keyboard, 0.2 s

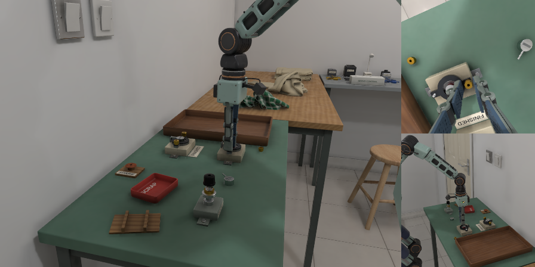R 88 327 848, -1 100 0, -37 -1 -93, 23. Camera 388, 0 34 94, 100 -1 0

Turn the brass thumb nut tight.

> q24
